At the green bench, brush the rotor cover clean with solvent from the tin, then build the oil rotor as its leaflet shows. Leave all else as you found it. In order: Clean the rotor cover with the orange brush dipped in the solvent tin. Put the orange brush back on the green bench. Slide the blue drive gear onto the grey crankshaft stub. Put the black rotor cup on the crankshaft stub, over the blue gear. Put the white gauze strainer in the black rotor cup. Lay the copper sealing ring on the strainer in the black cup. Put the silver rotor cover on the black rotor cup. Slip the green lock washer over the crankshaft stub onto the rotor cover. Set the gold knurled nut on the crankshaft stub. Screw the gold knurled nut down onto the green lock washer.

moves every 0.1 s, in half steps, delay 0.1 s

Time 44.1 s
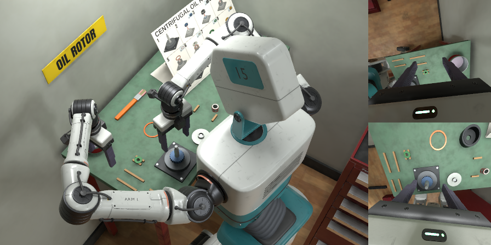C556 R480827459500600500576500565085e537746510 L420821436501600500421501561086e426749362

R490518599
R492526599
R492528599
R492528599
R490528597e522524525
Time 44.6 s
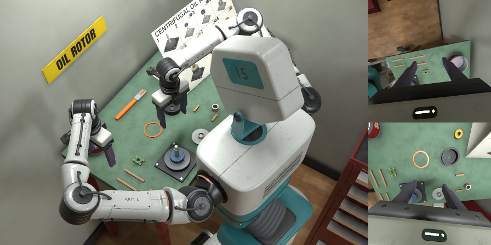C556 R478833486500600499576500565085e545754520 L420821437501600500421501561086e426749362

R490526597e519520519
R491528593
R494532574
R496534551
R496530527
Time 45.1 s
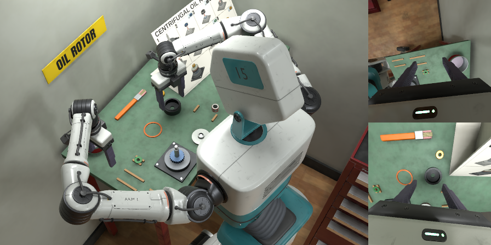C556 R476841510501600499576500565085e548761524 L420821437501600500421501561086e427749362

R498522511
R498512500
R500504498
hold
hold
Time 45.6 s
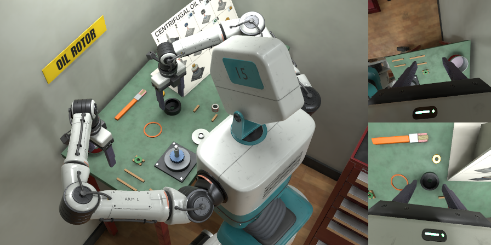C556 R475845512500600500576500565085e548762525 L420821437501600500421501561086e426749362

hold
R500508502500500502500
R500520502
R500536502
R498544500
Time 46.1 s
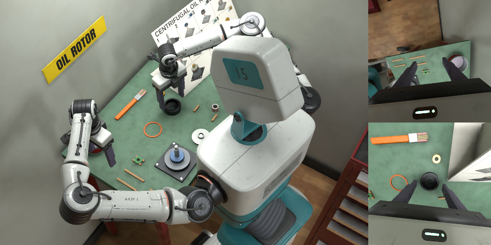C556 R476848512500600500576500565085e548765525 L420821437501600500421501561086e427749362

R500538500
R500524500
hold
R500502500
R500500500500500500460
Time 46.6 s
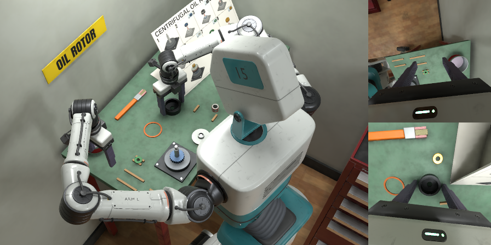C556 R475855512500600500576500565085e547767526 L420821437501600500421501561086e427749362

R500500500500500500460
R500500500500500500460
R500500500500500500460
R500500500500500500490
R500500500500500500490
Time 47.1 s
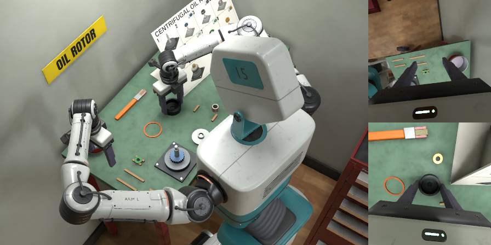C556 R475855512500600500576500565070e547768526 L420821437501600500421501561086e427749362

R500500500500500500490
hold
hold
hold
hold
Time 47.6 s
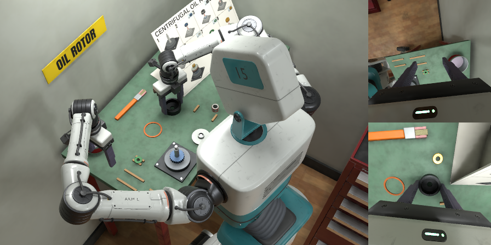C556 R475855512499600500576500565070e547768526 L420821437501600500421501561086e426749362

R500490500
R500476498
R500456488
R501440471e503462491
R505438444e498456486
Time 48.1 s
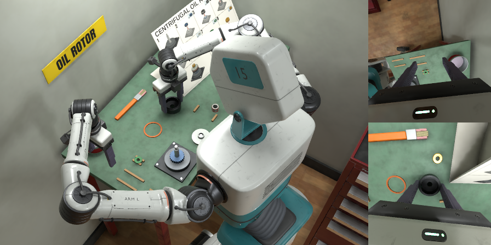C556 R476849510499600500576501565070e548763525 L419821437501600500421501561086e427749362

R507442420e491460483
R507446410e487464480
R509448409e484464476
R509448409e483462472
R507446408e481462469
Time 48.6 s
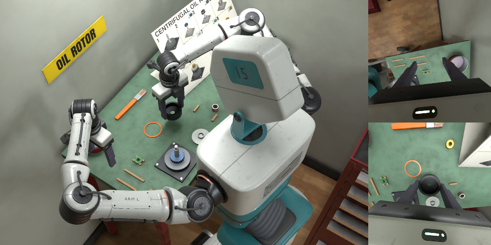C556 R478834488499600500576500565070e544752519 L419821437501600500421501561086e426749362

R509448407e478464465
R509450407e477464461
R509460405e473468458
R508474403e470474456
R508492414
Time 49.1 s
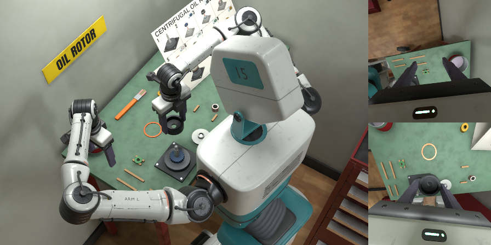C556 R480822463500600500576500565070e537743508 L420821437501600500421501561086e426749362

R507504430
R503514459
R502518486
R500512498
hold
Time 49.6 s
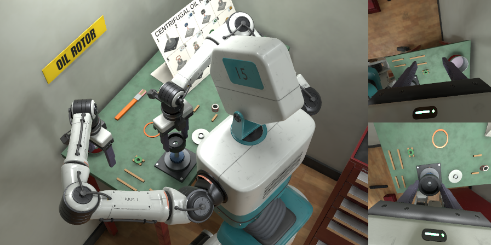C556 R481824450500600500576500565070e533743503 L419821437501600500421501561086e426749362

hold
hold
hold
R502506500
R502514498
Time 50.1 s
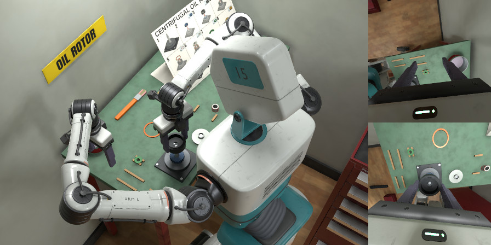C556 R481824450499600500576500565070e533743503 L419821437501600500421501561086e426749362

R500520498
R500524500
R500528500
R500528500
R500534500
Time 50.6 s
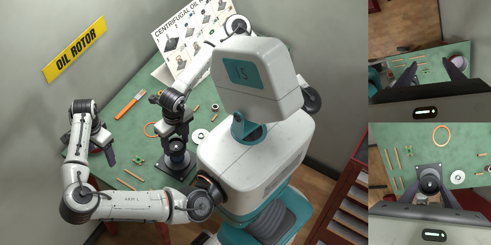C556 R481831450500600500576500565070e531746504 L420821437501600500421501561086e426749362

R500540500
R500540500e489512498
R500534500e491508495
R500524500
R500514500
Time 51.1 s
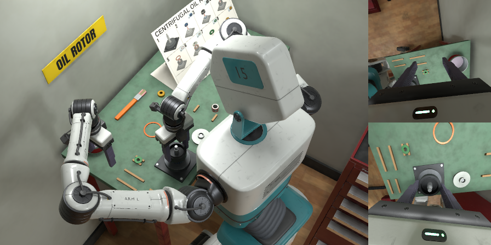C556 R481842450500600500576500565070e528750503 L420821437501600500421501561086e426749362

R500506500
hold
hold
hold
hold
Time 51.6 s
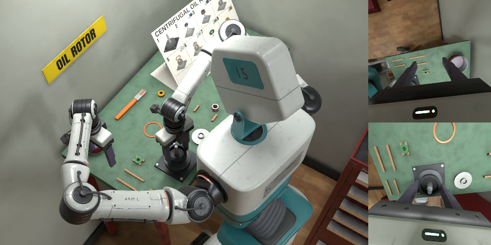C556 R481843450499600500576500565070e528750504 L420821437501600500421501561086e426749362

R500498500
hold
hold
hold
R500500500500500500510
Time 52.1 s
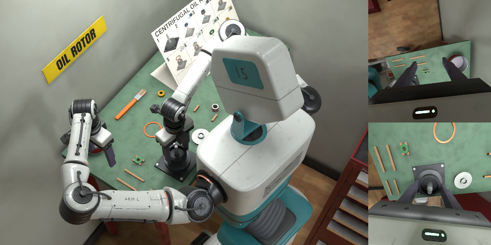C556 R481843450500600500576500565070e528750504 L420821437501600500421501561086e426749362

hold
hold
hold
hold
hold
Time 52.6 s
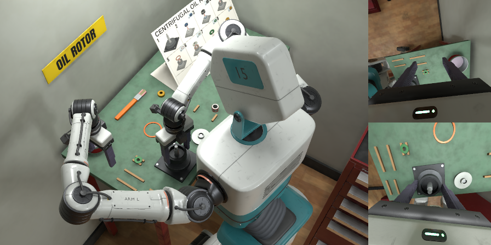C556 R481843450499600500576500565080e528750504 L419821437501600500421501561086e426749362

R500498500
R500490500
R500474500
R500452500
R500432502
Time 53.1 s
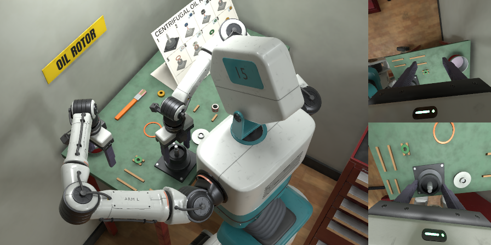C556 R481839450500600500576500565080e530748504 L419821437501600500421501561086e426749362

R503414506
R513416520500500500461
R530442548e554474532
R547476573e567488550
R553506584e571506559
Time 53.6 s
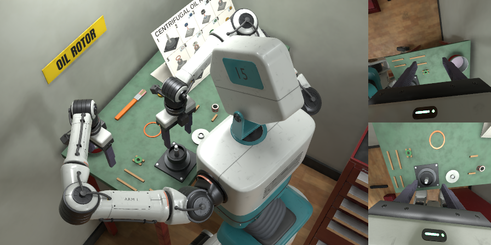C556 R486820457499600500576501565075e542741511 L419821436501600500421501561086e426749362

R553524584e568518558
R552534583502500498500e567524552
R552538581e569528547
R552538581e572530543
R550538581e575530538
